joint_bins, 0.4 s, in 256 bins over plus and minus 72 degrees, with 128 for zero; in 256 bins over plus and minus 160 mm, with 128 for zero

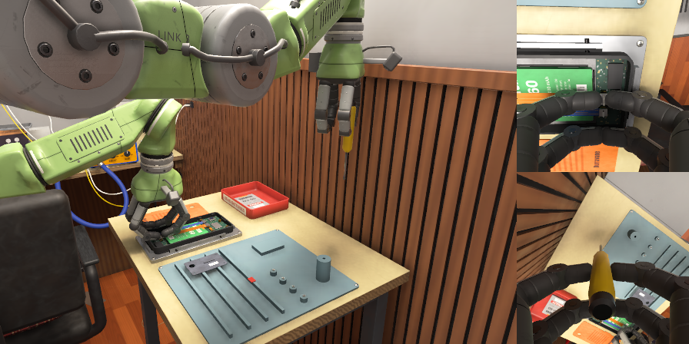R joints -12 36 36 46 105 165 -91, 627 -86 1061, 0 0 -100, -89 -46 0, 11, tips 19 -14 130, 18 13 131, -18 6 130, -18 -6 130. L joints -9 -13 25 96 117 142 124, 403 175 841, -2 13 -99, -99 14 4, 2, tips 19 9 131, 18 -9 130, -18 -5 129, -18 5 128. Torso joints 769. Base. Camera 116 -478 1218, 61 72 -34, 76 -65 0

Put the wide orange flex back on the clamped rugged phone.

128 128 128 128 128 128 128 0 128 128 128 128 128 128 128 128 128 128 128 128 128 128 127 128 129 127 129 1 128 128 128 128 128 128 128 128 128 128 128 128 128 128 128 128
